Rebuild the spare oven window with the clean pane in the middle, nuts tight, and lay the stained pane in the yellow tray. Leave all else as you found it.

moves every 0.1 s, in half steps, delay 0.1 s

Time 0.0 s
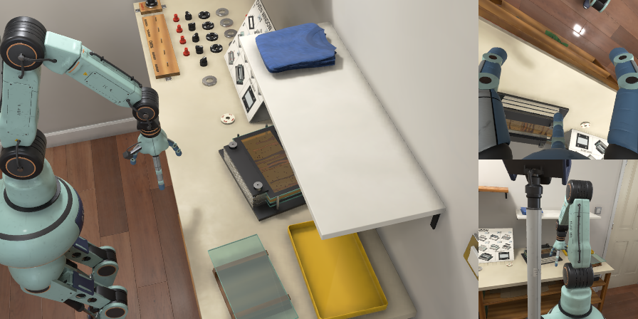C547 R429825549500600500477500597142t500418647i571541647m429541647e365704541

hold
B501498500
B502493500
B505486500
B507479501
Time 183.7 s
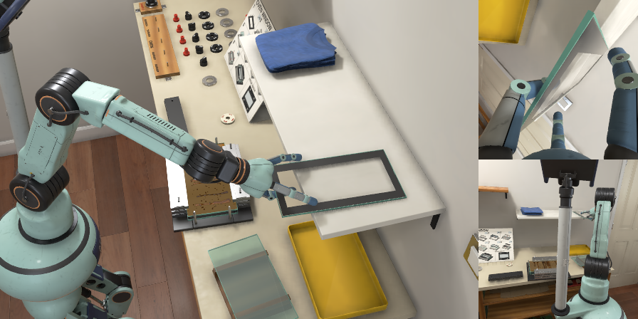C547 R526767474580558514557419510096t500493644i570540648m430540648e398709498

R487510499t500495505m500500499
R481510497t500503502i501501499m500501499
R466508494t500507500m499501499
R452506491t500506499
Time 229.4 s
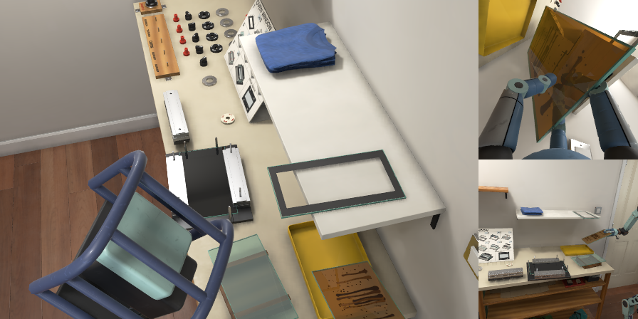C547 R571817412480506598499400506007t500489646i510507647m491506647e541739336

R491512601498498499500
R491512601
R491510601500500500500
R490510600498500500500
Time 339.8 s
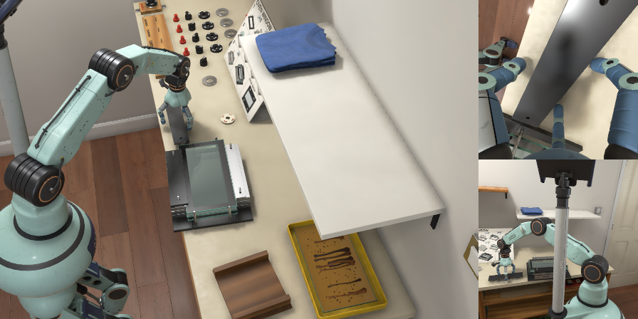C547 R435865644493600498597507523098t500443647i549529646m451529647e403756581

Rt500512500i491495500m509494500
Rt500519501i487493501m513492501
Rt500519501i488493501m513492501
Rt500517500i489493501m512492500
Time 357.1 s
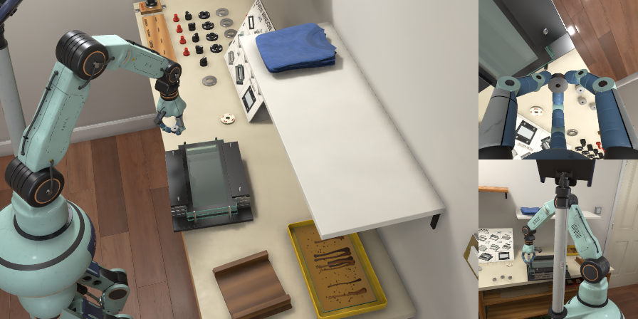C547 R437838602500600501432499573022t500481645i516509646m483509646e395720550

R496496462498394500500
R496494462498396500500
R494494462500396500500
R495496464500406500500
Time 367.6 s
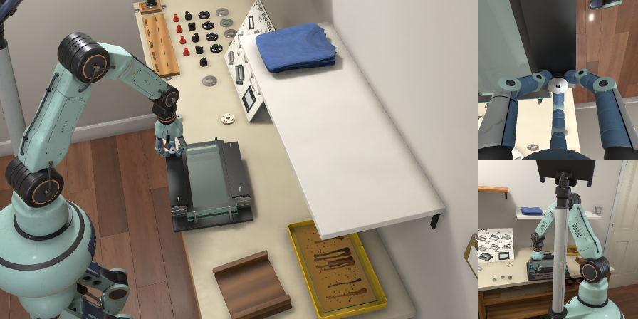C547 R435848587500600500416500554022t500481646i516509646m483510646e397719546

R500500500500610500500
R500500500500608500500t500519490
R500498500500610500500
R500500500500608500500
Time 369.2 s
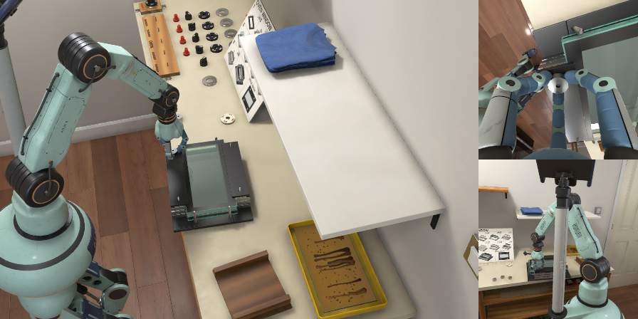C547 R435849587500600500575500434022t500481646i516509646m484510646e398719546

R500498500500610500500
R500498500500608500500
R500498498500610500500
R500498500500604500500
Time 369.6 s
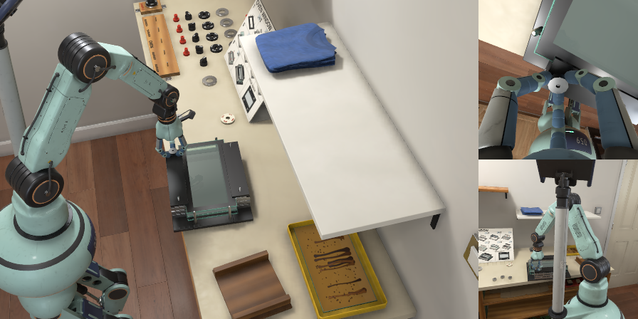C547 R435849587500600500503500400022t500481646i516509646m483510646e398719546

R500498500500564500500
R500498500500522500500
hold
hold
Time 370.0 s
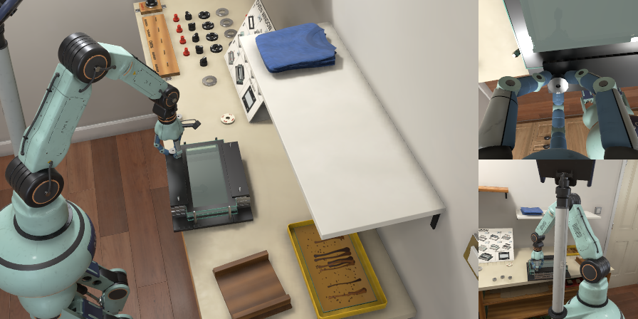C547 R435849587500600500454500411022t500481646i516509646m483510646e398719546

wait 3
R498496500
hold
hold
Rt500515493i480490489m519488489
R500496500500492500500t500505498i493496497m507496497
R500498500500452500500t500499500i501500500m499500500
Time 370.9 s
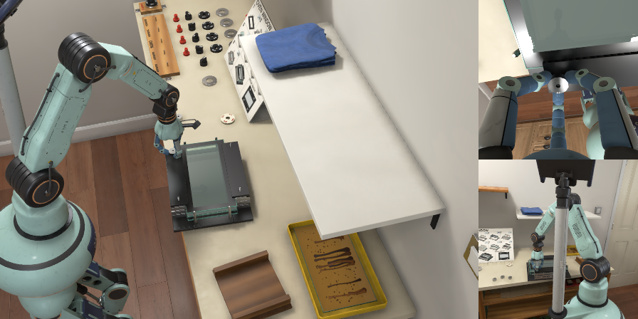C547 R435849587500600500455500411022t500481646i516510646m483510646e398719546

R498498500500412500500t500497500i503501500m498502500
R498498500500394500500t500495500i504502500m497503500
R500500500500390500500
R500500500500390500500t500498500
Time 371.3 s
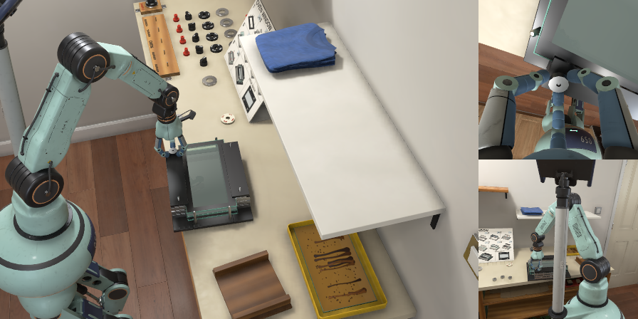C547 R435848587500600500518500402030t500476646i520512647m480512646e397719546

R500500500500390500500t500499500i502501500m498501500
R500500500500392500500t500499500
R500500500500392500500m498500500
R500500500500390500500t500499500i501500500
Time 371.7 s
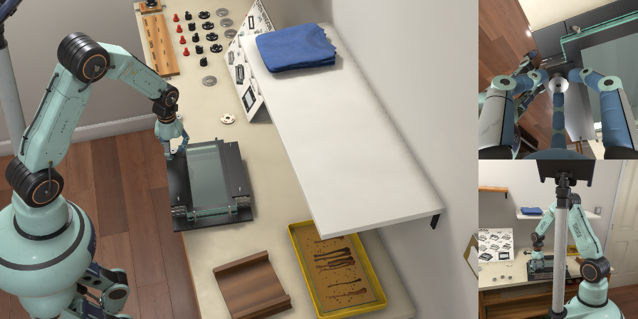C547 R435848587500600500585500447035t500475646i522513647m478513646e397719546

R500500500500390500500i501500500
R500500500500392500500
R500500500500394500500
R500500500500392500500
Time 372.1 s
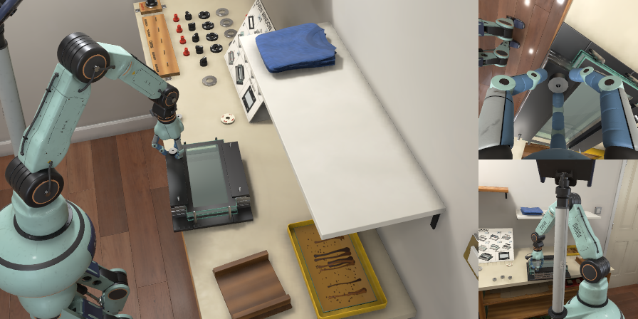C547 R435848587500600500597500526036t500474646i523513647m477513647e397719546

R500500500500390500500
R500500500500390500500
R500500500500392498500
R500500500500392498500
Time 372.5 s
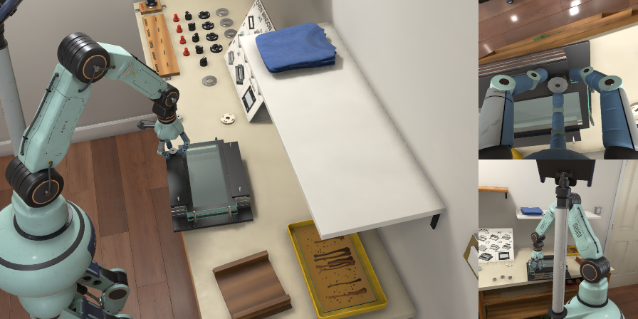C547 R435848587500600501546500589036t500474646i523513647m477513647e397719546

R500500500498390500500
R500500500498390500500
R500500500500392500500
R500500500500392500500
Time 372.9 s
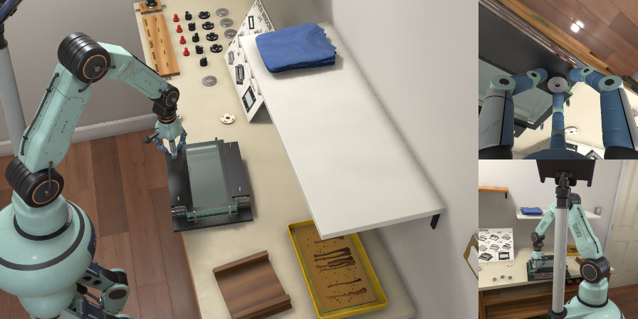C547 R435848587500600500466500594036t500474646i523513647m477513647e398719546

R500500500500390498500
R500500500500390498500
R500500500500392500500
R500500500500390500500
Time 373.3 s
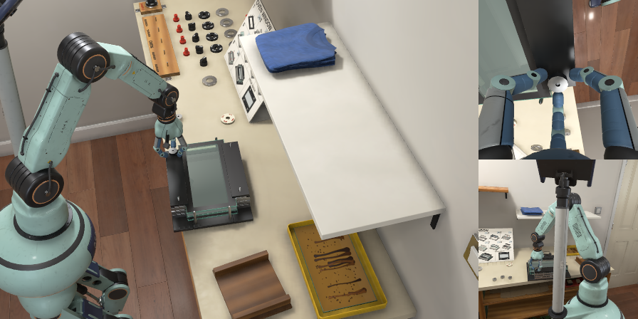C547 R435848587500600500408500539036t500474646i523513647m477513647e397719546

R500500500500390500500
R500500500500390500500
R500500500500398500500
R500500500500438500500
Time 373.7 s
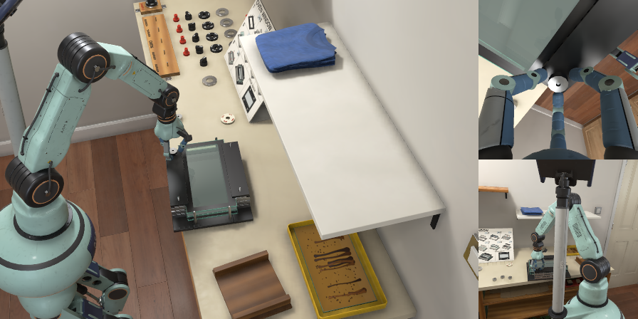C547 R435848587500600500409500459036t500474646i523513647m477513647e398719546

hold
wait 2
R500500500500500500500
Rt500504500i496498500m504498500
hold
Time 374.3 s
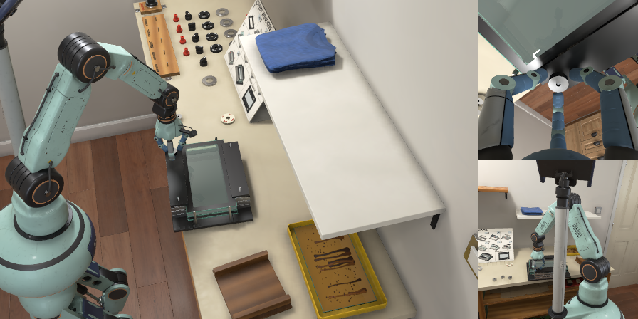C547 R435848587500600500418500443036t500474646i523513647m477513647e398719546

R500500500500502500500t500504500i496498500m504498500
Rt500504500i496497500m504498500
R500500500500510500500t500504500i496497500m504498500
R500500500500548500500t500499500i500500499m504498500
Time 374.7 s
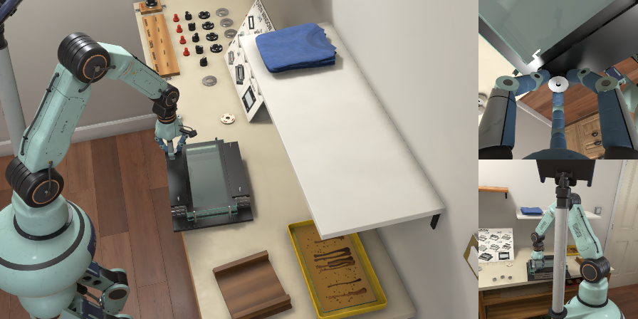C547 R435848587500600500418500443027t500478646i519511647m481511647e398719546

R500500500500588500500t500504498i494497497m505497497
R500502500500604500500t500513494i483492491m514491491
R500500500500610500500t500520490i475487485m522485485
R500500500500608500500t500521489i474486484m524484484
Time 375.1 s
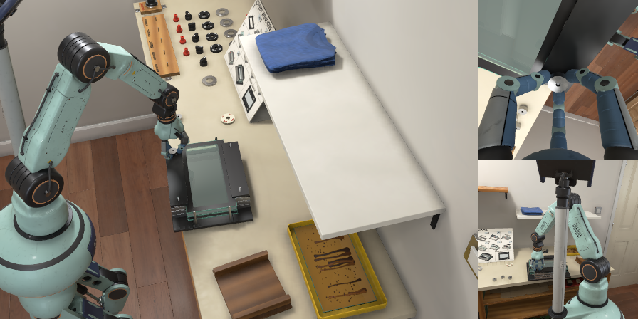C547 R435848587500600500400500495023t500480646i518509646m484510646e398719546

R500500500500608500500
R500500500500610500500
R500500500500610500500
R500498500500610500500
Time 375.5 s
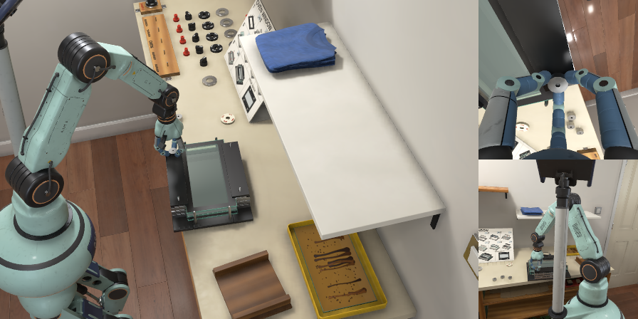C547 R435849587500600500429500570022t500480646i516509646m484510646e398719546

R500498500500610502500
R500500500502608501500
R500500500500608500500
R498498500500610500500
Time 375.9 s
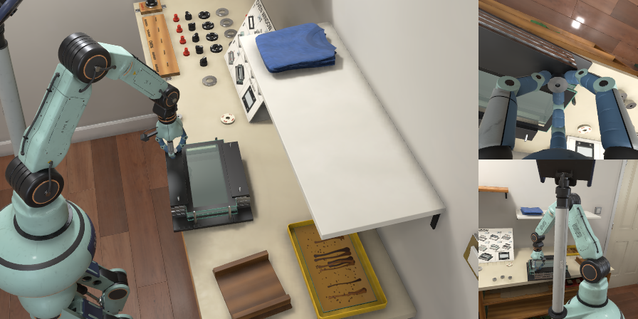C547 R435849587500600500503500600022t500480646i516509646m484510646e398719546

R498498500500610500500
R500498500500608500500
R498498500500610500500
R498498500502608500500i477486485m524484484
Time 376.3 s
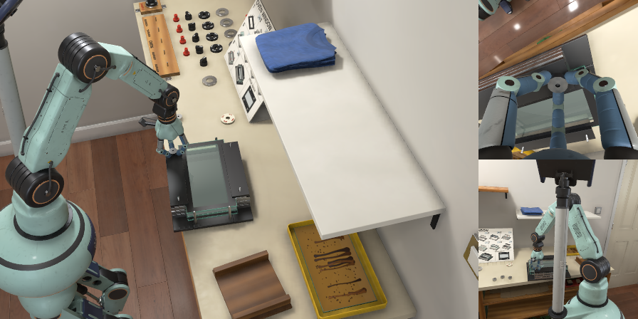C547 R435849587500600500569500573022t500481646i516509646m484509646e398719546

R498498500502608500500
R498498500500610500500
R498498500500612502500
R498498500502610500500
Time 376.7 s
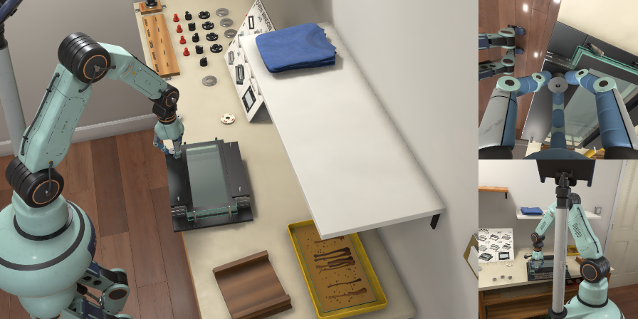C547 R435849587500600500599500489022t500481645i516510646m484509646e398719546

R498498500502610500500
R498498500500608500500
R498498500500610500500
R499498502500610500500
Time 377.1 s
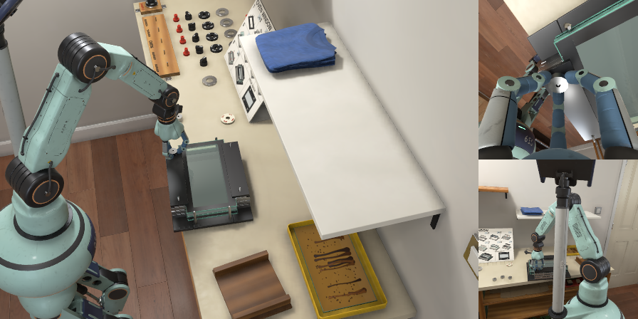C547 R435849587500600500559500420022t500481645i516510646m484510646e398719546

R499498502502610500500
R499498502502610500500m523483483
R500498502500602500500
R500498502500562500500
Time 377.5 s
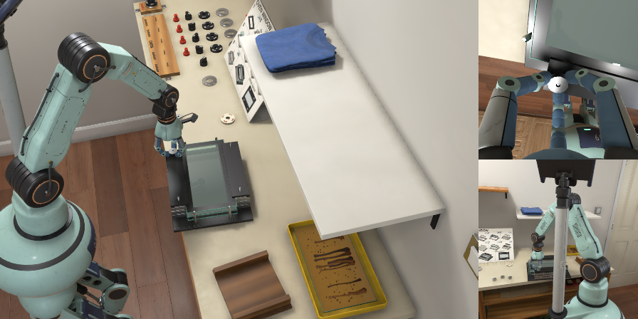C547 R435849587500600500481500402022t500481645i516509646m484510646e398719546

R500498502500522500500
hold
hold
Rt500510496i487492494m512491493
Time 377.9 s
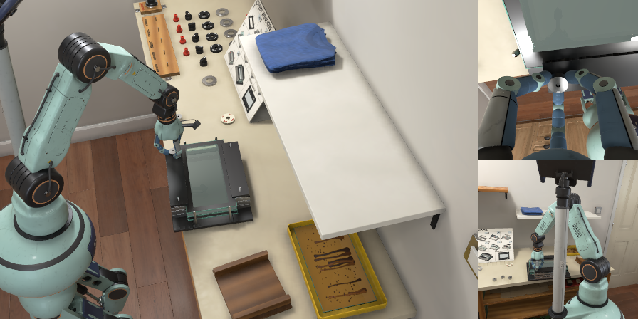C547 R435849587500600499454500411022t500481646i516509646m484509646e398719546

R500498502502490500500t500499500i499500500m501500500
R500498502502452500500t500498500i502501500m498501500
R500500502500412500500t500496500i503501500m497502500
R500500500500394500500i503500499m497502499
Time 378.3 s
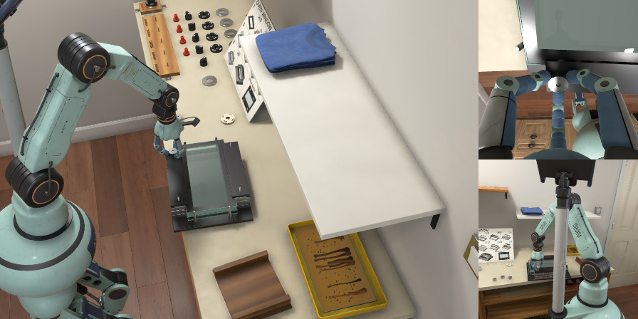C547 R435848587500600500477500403027t500479646i518512647m482510646e398719546

R500500500500390500500
R500500500500392500500i502501500m498501500
R500500500500390500500t500499500i502501500
R500500500500390500500t500498501i502501501m498501501
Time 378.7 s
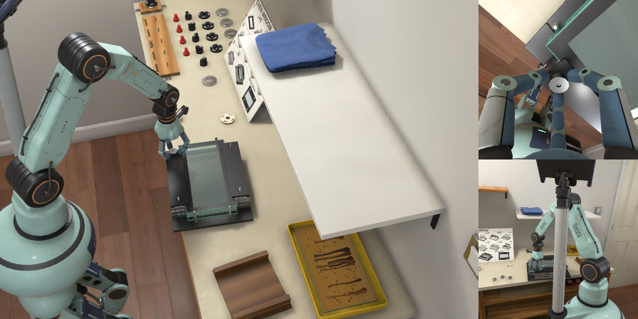C547 R435848587500600500556500417032t500476646i521512646m479512646e398719546

R500500500500390498500
R500500500500392498500
R500500500500390500500t500499500i501501500
R500500500500390500500
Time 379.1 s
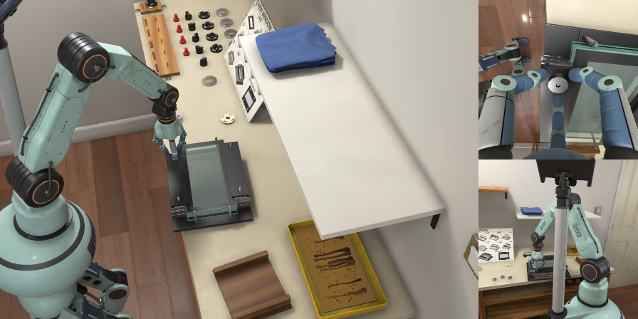C547 R435848587500600500599500485035t500474647i522513647m478513647e397719546

R500500500500390500500
R500500500498392500500
R500500500498390500500
R500500500500390500500
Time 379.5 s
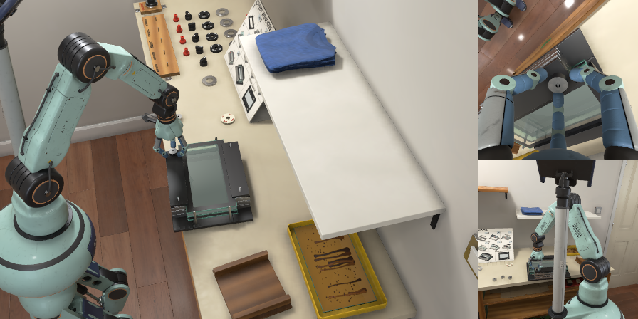C547 R435848587500600500578500562037t500474647i523513647m478513647e398719546

R500500500500390500500
R500500500500392500500
R500500500500390500500
R500500500500392498500
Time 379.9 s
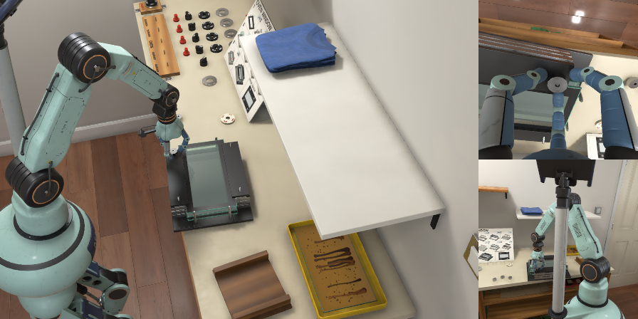C547 R435848587500600500507500600037t500474647i523514647m478513647e398719546

R500500500500390498500
R500500500500390500500
R500500500500392500500
R500500500500392500500
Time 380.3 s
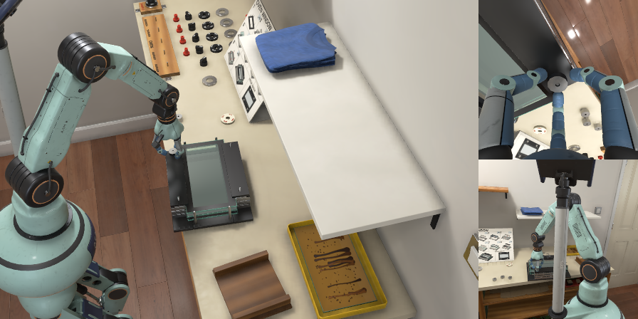C547 R435848587500600500431500573037t500474647i523514647m478513647e398719546

R500500500500390498500
R500500500500390498500
R500500500500390500500
R500500500500392500500
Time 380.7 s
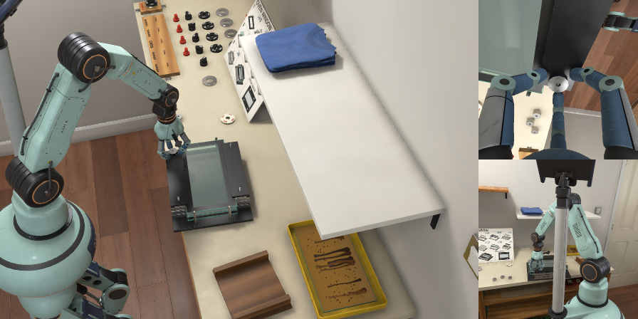C547 R435848587500600500400500498037t500474647i523514647m478513647e397719546

R500500500500398500500
R500500500500438500500
R500500500500476498500
hold
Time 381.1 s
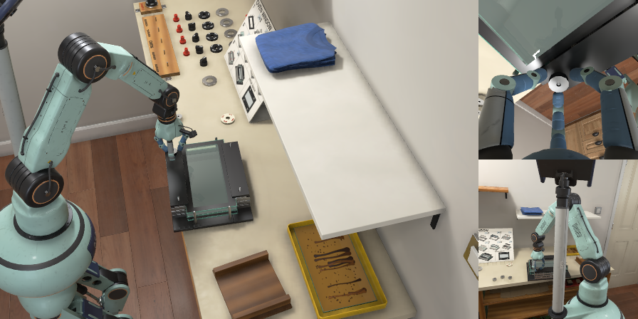C547 R435849587500600500417500444037t500474647i523514647m478513647e398719546

hold
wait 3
R500502500
hold
hold
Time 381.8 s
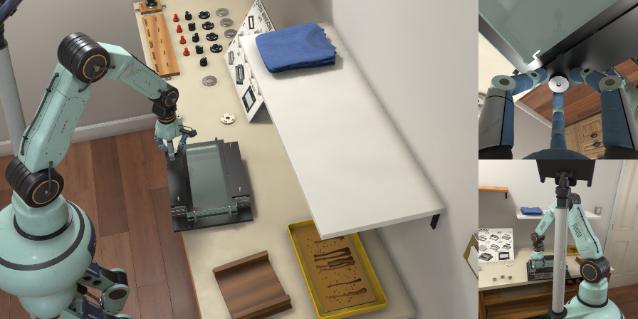C547 R435849587500600500418500442037t500474647i523514647m478513647e398719546

hold
Rt500505500i496497500m504498500
R500500500500502500500
Rt500505500i496497500m504497500
R500500500500510500500t500505500i495498500m504497500
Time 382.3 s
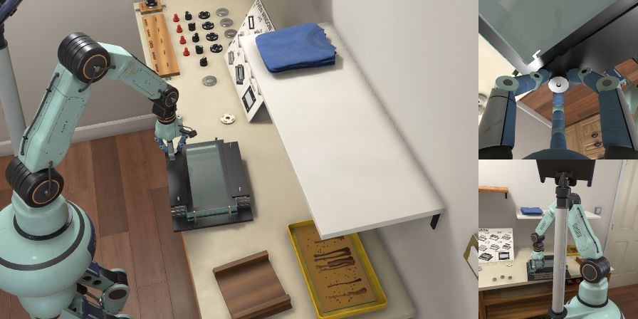C547 R435849587500600500418500443029t500478647i520511647m481511647e398719546

R500500500500546502500t500505500i495498500m504497500
R500500500500582502500t500500499i499500500m502499500
R500502500500598500500t500508496i489494495m510494495
R500502500500604500500t500516492i479489488m519489488
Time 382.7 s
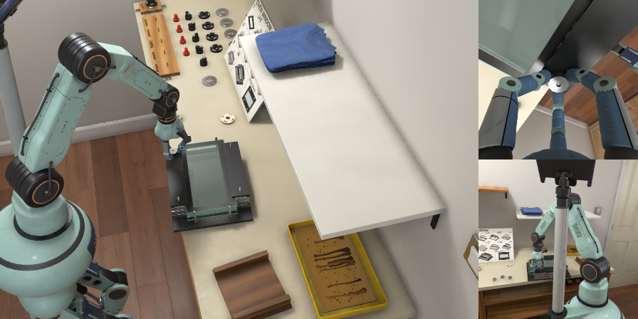C547 R435849587500600500402500482026t500479647i519510647m483510647e398719546

R500500500500602500500t500522488i472486482m526484482
R500500500500602500500i473487483m525485483
R500500500500602500500t500521489
R498500500500604500500
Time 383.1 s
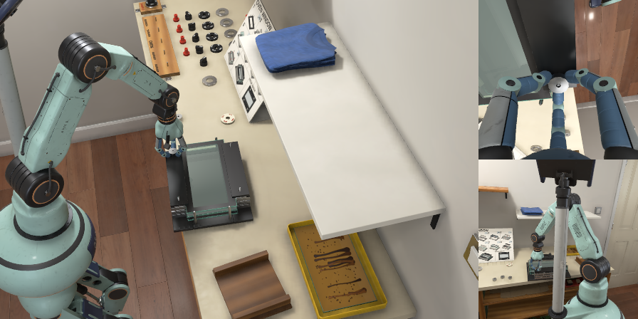C547 R435849587500600500412500548022t500481646i517509646m484509646e398719546

R498500500500602500500
R498500500500604502500
R498500500502604501500
R498498500500602500500
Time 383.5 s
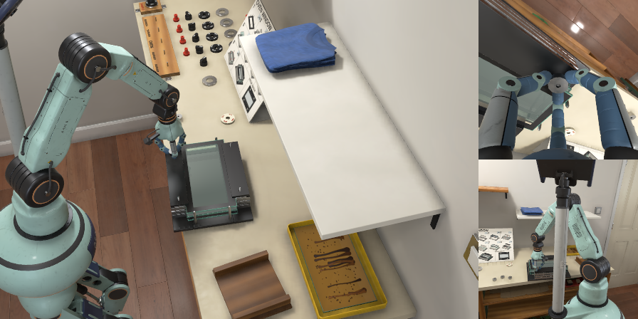C547 R435849587500600500481500598022t500481646i517509646m484509646e398719546

R498498500500602500500
R499500502500602500500i476485484
R499498502500602500500
R499498502500604500500
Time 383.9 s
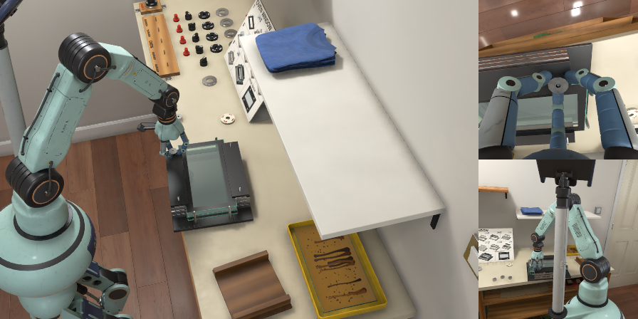C547 R435849587500600500555500584022t500481646i517509646m484509646e398719546

R499498502502604500500
R499498502502604500500
R500498502502602500500
R500498502500602502500
